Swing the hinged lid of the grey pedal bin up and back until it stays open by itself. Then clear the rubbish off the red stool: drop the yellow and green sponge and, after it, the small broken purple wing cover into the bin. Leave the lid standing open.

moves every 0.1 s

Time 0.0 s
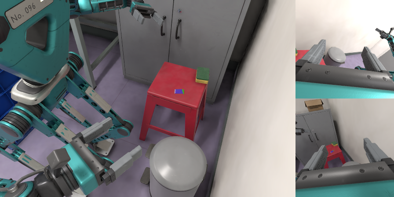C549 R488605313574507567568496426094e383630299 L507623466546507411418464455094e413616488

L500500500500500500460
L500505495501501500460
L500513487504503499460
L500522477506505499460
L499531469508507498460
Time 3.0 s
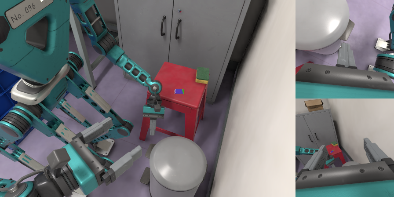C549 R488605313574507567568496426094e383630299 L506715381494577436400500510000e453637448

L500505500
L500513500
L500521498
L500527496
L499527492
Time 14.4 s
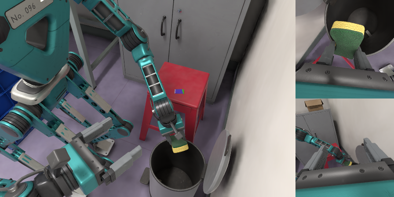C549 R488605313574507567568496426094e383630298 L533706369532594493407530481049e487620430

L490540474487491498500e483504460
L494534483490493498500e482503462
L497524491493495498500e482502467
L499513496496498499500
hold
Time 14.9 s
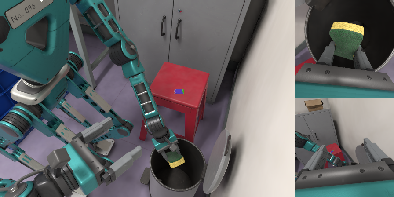C549 R488605313574507567568495426094e383630299 L528724358537591480412529463049e478622411

hold
hold
L500499500500500500529
hold
hold
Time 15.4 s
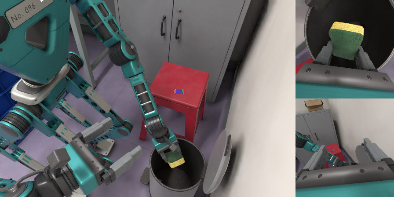C549 R488605313574507567568496426094e383630299 L528724358537591480411528463063e478622412

hold
hold
hold
L501495501499498500467
L501485504498495501500
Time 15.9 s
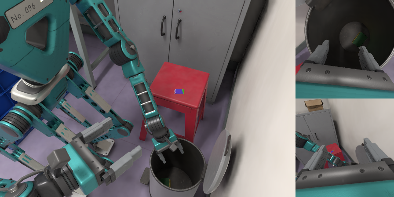C549 R488605313574507567568496426094e383630299 L529723358538590480412528462078e479622413

L501474509498491501500
L502466515497488501500
L503462521496486501500
L504463531495484502500
L505466538495483502500
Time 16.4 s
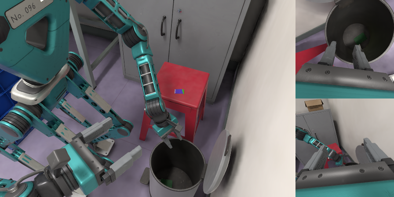C549 R488605313574507567568496426094e383630299 L530705368540590483423523441045e489619439

L506472544495483502500e506488550
L507478548495483502500
L507483551495483502500
L506487552495484502500
L507490552495484502500
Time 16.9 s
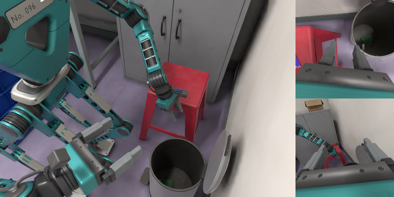C549 R488605313574507567568496426094e383630298 L534693395542590487445514418045e489613465

L507492552495483502500
L507493553495483502500
L507495553495483501500e490482532
L507496552496483501500
L506496549496485502500
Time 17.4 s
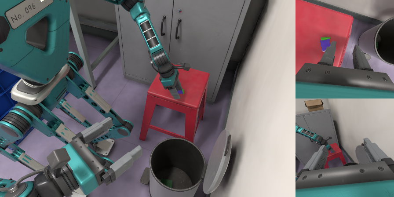C549 R488605313574507567568495426094e383630298 L538689424542590493474504404045e483604484

L505496539496488501500
L504497527497491501500
L502499513
L501500504
hold
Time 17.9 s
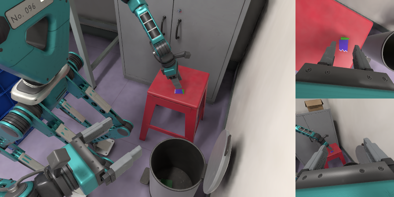C549 R488605313574507567568496426094e383630299 L539688436542591494487500401045e480599490

hold
L501510500500499500500
L503520500
L504525499500499500500
L504524499
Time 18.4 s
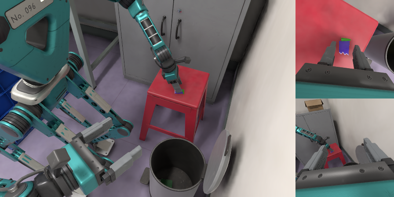C549 R488605313574507567568496426094e383630299 L541695436542591495488500401045e480603487

L503518499
L502510500
L501504500
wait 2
L500502501500500500464
hold
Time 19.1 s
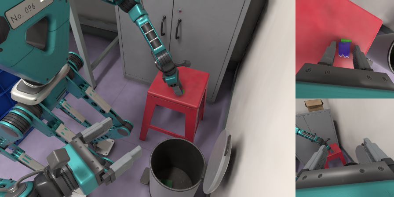C549 R488605313574507567568495426094e383630299 L541700436542591495488500401045e480606484

hold
L500502500
hold
hold
hold
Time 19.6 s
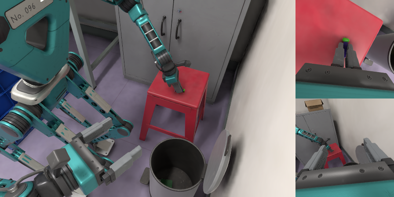C549 R488605313574507567568496426094e383630299 L542700436542591495488500401011e480606484

hold
L500496498
L500485497
L501475495e503487508
L500474493e504487507
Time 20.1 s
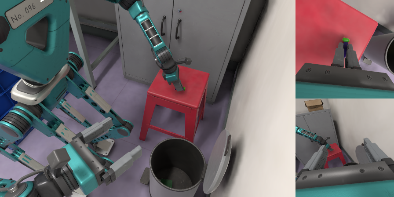C549 R488605313574507567568495426094e383630299 L542694435542591495488500401011e481604486

L500481493e503492504
L500491496e501497501
Le500499500
hold
hold
hold
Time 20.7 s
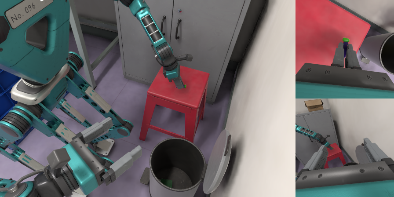C549 R488605313574507567568496426094e383630299 L541689433542591495488500401011e482601487

L498495490499500500500
L496490477
L494488462498501501500
L493491452497502501500
L492496447496502501500
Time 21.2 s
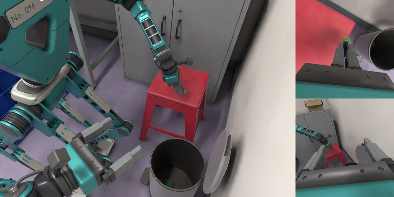C549 R488605313574507567568496426094e383630299 L539685418541591491487496401011e484605481

L491501446496502502500e510517470
L491506447496501502500e510517466
L491511447497501502500e507518463
L491516448497502501500e503519460
L492519450496502501500e501517460
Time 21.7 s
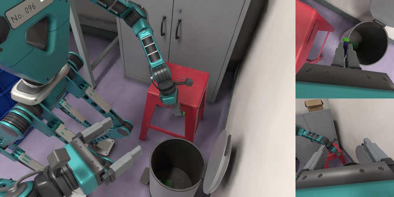C549 R488605313574507567568495426094e383630299 L534689389537591484484490402011e488615462

L491523452496502502500
L492527454496502502500
L492533458496502501500
L493538464496502501500
L495541471497502501500
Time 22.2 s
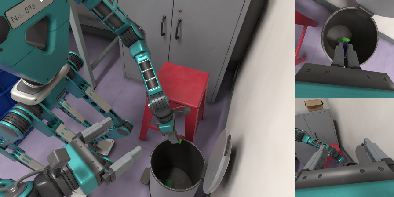C549 R488605313574507567568496426094e383630299 L530706364534591476481482403011e485623438

L496542477497501501500
L497537485497501501500
L498529493498501501500
L500517498
L501506500499500500500
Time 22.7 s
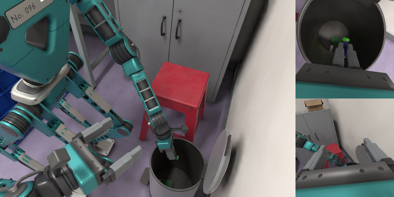C549 R488605313574507567568496426094e383630299 L528723357531591472480478405011e478624416

L501501501
hold
L500500500500500500540
L500500500500500500540
L500500500500500500540
L500500500500500500540
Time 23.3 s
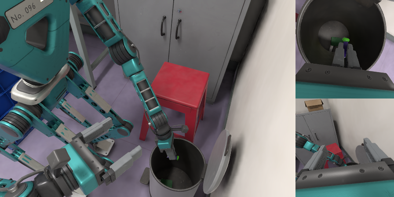C549 R488605313574507567568496426094e383630299 L528723357531591472480477405011e478624416

L500500500500500500540
L500500500500500500540
hold
hold
hold
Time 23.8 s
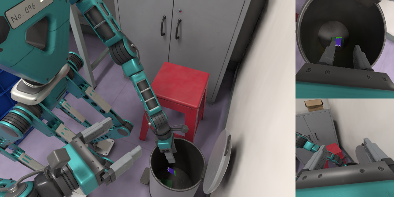C549 R488605313574507567568496426094e383630299 L528723357531591472480477405047e478624416

hold
L500499500500500500538
L500490500
L499479501
L497468503
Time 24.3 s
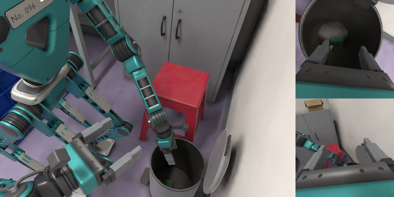C549 R488605313574507567568496426094e383630299 L528719357532591472480477405082e480624423

L495461504
L492457507
L487454512e511493540
L484458514
L486469512
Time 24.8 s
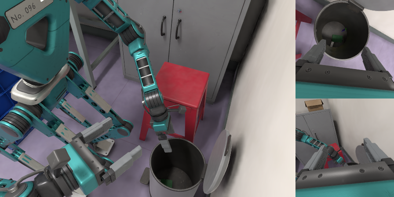C549 R488605313574507567568496426094e383630299 L523696362532590472480477405094e485622445

L490482508
L495492504
hold
hold
hold
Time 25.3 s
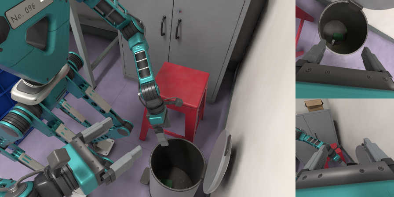C549 R488605313574507567568496426094e383630299 L520691365532591472480477405094e486621449

hold
hold
hold
hold
hold
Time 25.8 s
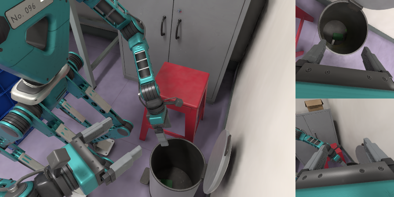C549 R488605313574507567568496426094e383630299 L520691365531591472480477405094e486621449

hold
hold
hold
hold
hold
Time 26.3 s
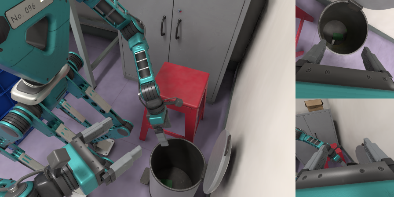C549 R488605313574507567568496426094e383630299 L520691365531591472480477405094e486621449

done
